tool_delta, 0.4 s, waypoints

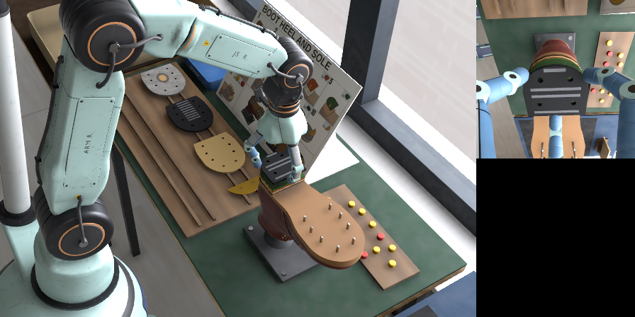R 90 910 871, 1 100 0, 100 -1 -3, 72, tips 0 -44 147, 38 22 146, -39 22 146. Base. Camera 1947, 0 72 70, 100 -1 0

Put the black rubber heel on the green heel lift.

R500500508500500500486t500509499i489494498m511494498 B499500500
